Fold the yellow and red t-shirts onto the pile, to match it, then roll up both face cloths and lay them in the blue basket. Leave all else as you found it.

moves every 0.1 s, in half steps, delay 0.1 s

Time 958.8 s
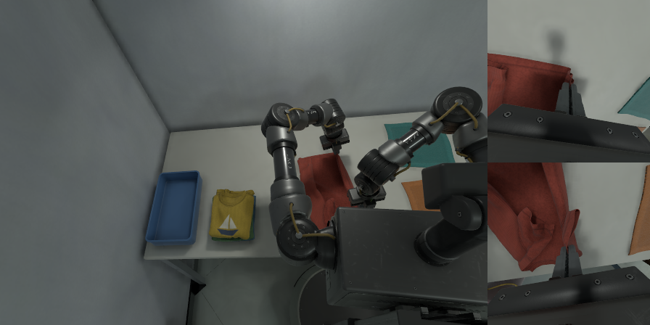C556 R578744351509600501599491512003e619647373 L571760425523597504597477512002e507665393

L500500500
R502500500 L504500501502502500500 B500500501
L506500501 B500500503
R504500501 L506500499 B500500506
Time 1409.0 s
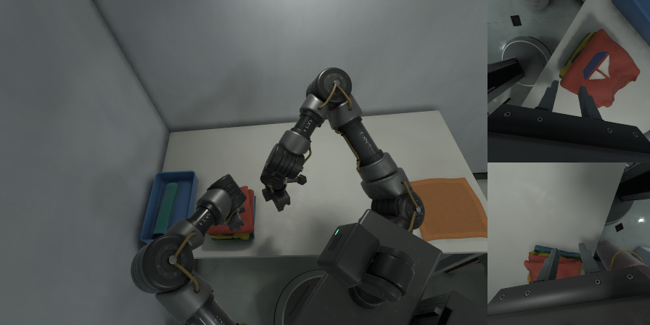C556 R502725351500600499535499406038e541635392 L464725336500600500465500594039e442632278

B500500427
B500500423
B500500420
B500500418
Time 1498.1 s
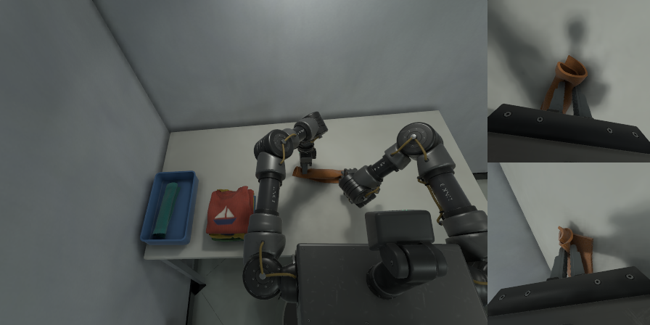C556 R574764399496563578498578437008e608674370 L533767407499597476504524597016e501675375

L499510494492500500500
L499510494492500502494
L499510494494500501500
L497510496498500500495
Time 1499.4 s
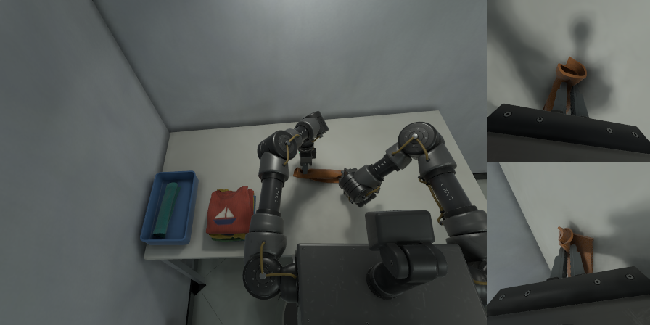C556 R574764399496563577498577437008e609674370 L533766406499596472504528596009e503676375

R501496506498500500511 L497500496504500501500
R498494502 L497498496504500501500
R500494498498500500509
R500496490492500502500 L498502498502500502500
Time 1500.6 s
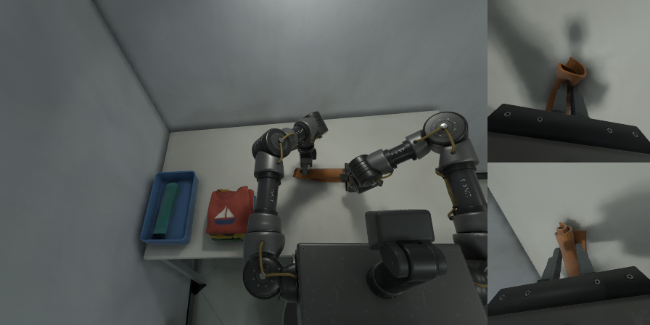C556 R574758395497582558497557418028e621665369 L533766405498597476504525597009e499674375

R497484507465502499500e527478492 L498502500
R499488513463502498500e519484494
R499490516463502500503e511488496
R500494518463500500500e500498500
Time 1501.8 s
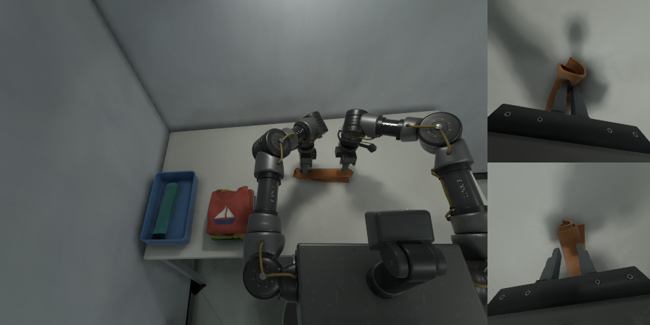C556 R572756402499599490496490401031e617665369 L533766405499597475504525597009e499674375

hold
R500500500
hold
hold
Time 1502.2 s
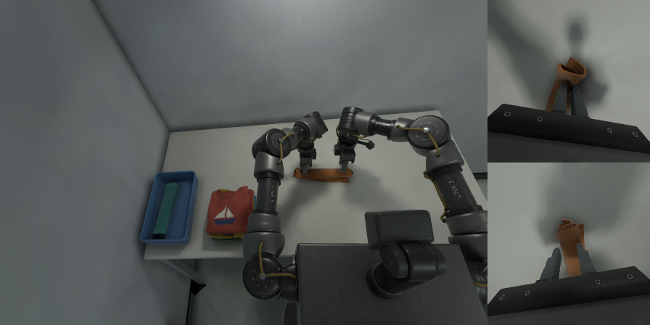C556 R572757403499599484496484401031e611667369 L533766405499597475504525597008e499674375

R499516504498500500503
R499530506496500499505
R499538504494500499500
R498534502494500499500
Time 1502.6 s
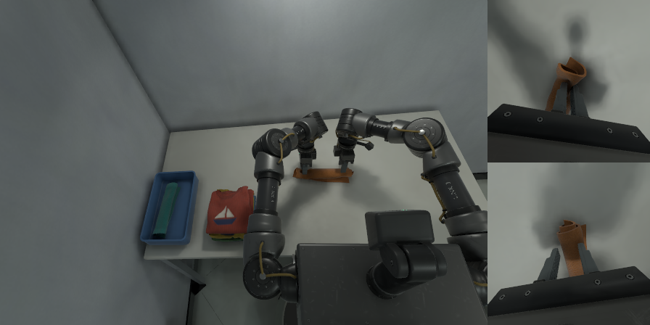C556 R572760403499598482496482402036e610669369 L533766405498597476504525597009e499674375

R500530500
R500528500500500500497
R500522500
R502518498500500500492
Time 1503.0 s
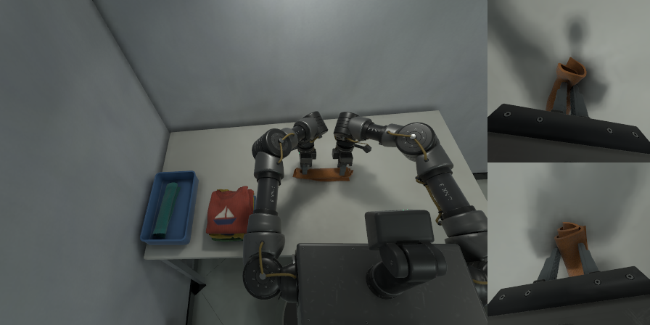C556 R572766404499598480496480402034e607675370 L533766405499597476504525597009e499674375

R501512496
R501508496500500500495
R501508494498500500500
R501508494496500499494
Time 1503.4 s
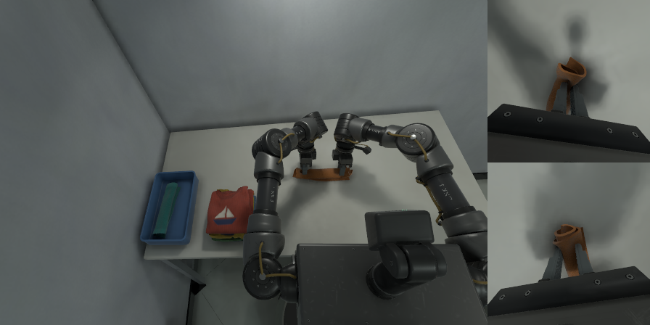C556 R572767403499598480496480402025e607676370 L533765405499597476504524597008e499674375

R499508494496500499500
R499508494496500499493
R501508494494500499500
R503510493492500500492
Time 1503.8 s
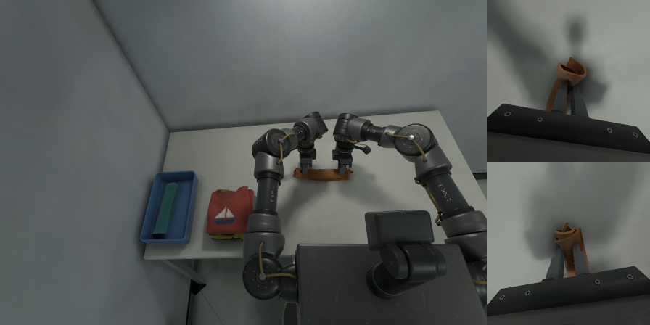C556 R572767402499597477496477403017e606676370 L533765405499597476504524597008e499674375

R503510493492500500500
R501512494492500500493
hold
R499514496496500501494
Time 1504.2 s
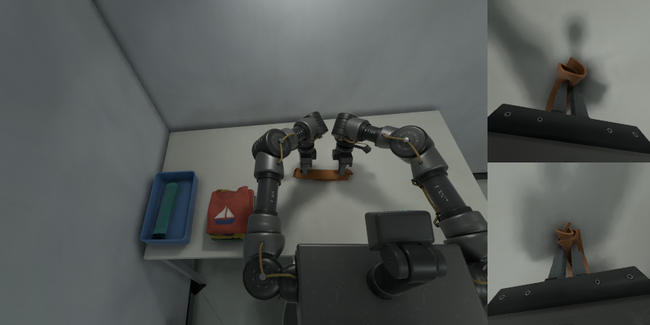C556 R572766401499596472496472404011e603677369 L533765405499597476504524597008e499674375

R502514498498500500494
R502514498498500500495
hold
hold
hold
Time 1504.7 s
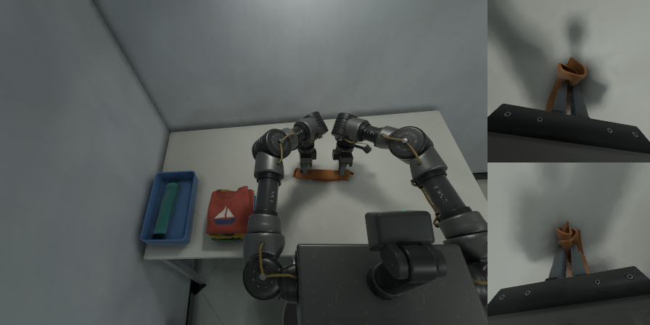C556 R572766401498596471496471404010e603677369 L533765405499597476504524597008e499674375

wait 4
R500502498502498498500 L498498500
R500492498504498497500 L498492502
R500482500506498499500 L498486502
R500472500 L498478500
R502462500506498499500 L500468498502500500500
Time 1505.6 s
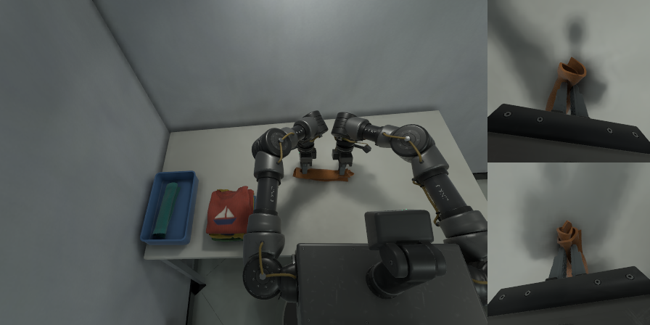C556 R572765401499596473496473404010e604675369 L533764405498597476503525597008e499673375

R500456500506498499500 L500460498504500499500e485462495
R500452500508498500500 L500454498506500499500
R502450500506500501500 L502448498
R509446496504496499500e519454492 L507444492502496500500
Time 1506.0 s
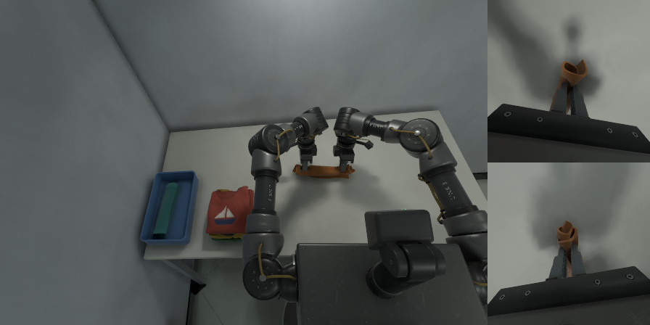C556 R572757401500597478497478403010e608668369 L533757405499598478504522597008e496666374

R517444494502492500500e514444489 L518444486500492500500e498456488
R528442488500490500500e525434484 L530442475500490500500e503450485
R541442481500490500500 L542442467500490500500e509456486
R552440477500488500500 L553440460500490500500e515452483
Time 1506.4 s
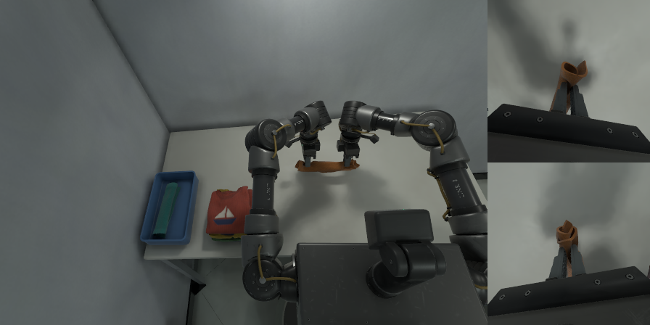C556 R575746400501598480501480402010e612658367 L536746403500598479500521598008e495658372

R556442476498488500500 L558442457500488500500e523452481
R558446475498488500500 L560446455500488500500e527458482
R556452474500490500500 L558450455498488500500
R552456477500488500500 L554456458498488500500
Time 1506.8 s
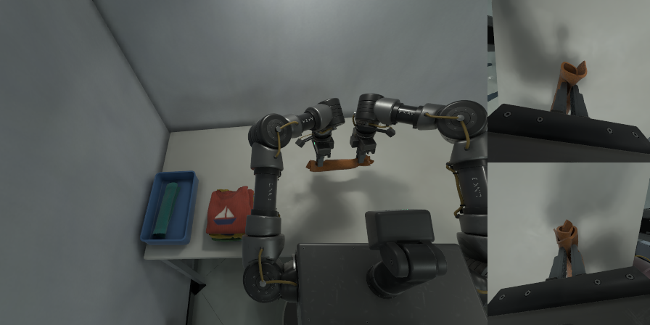C556 R586734396502598480508479402010e623647363 L547734394501598480493520598008e499649369

R551460479500488500500 L553462460500488500500e521468481
R551464479498486500500 L551464461500488500500e521468481
R550466477500486500500e530454469 L551464461500486500500e523476483
R552468477500486500500e529454465 L555466460500486498500e524486489
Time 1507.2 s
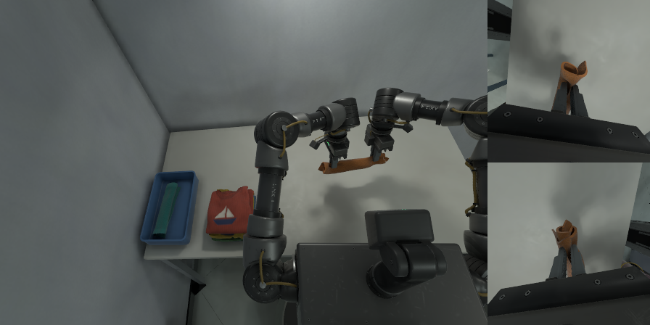C556 R596726391503598480515480403010e633640358 L557726386503598480485521597008e504643365

R552468477500486500500 L554470458500486500500
R554472476498486500500 L556472457500488500500
R556474476498486500500 L558476457500486500500
R556478476500488500500 L558480457498486500500
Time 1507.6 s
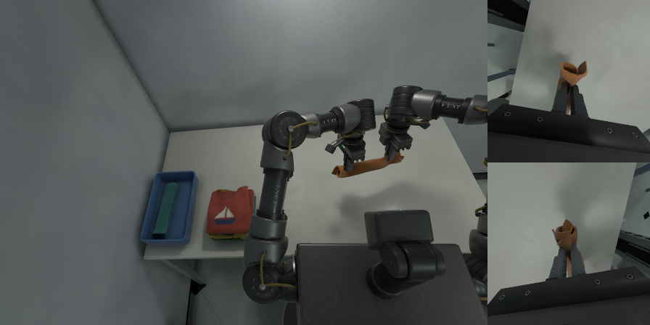C556 R606720387505598480524480405010e640632352 L568720378505598480477520595008e509640362

R552482477500488498500 L553482458498488500500
R534490485 L535488472500492500500
hold
R500498500500498500500 L500500500
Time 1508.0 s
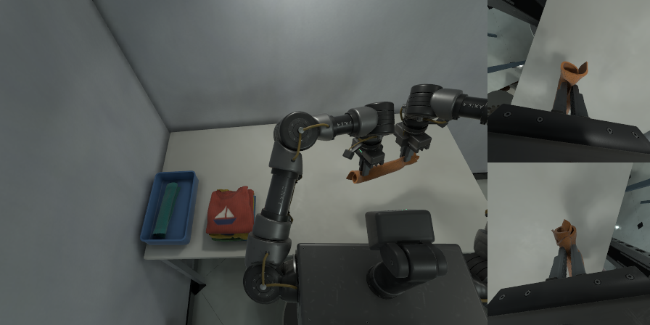C556 R616717383507598481530479407010e647629347 L578717371506598480470521593008e516640360

hold
hold
hold
L500500498500498500500
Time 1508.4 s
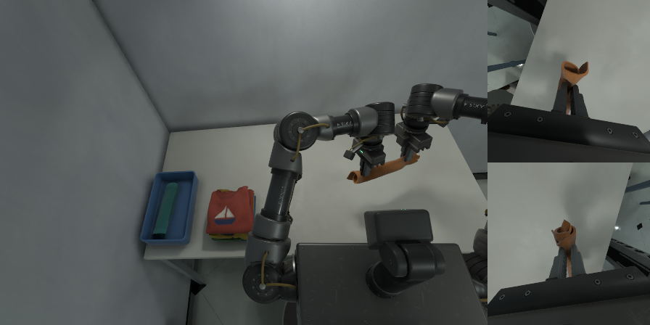C556 R616716382507598481531479407010e647629347 L579716370506598480470521593008e515640360

hold
hold
hold
hold
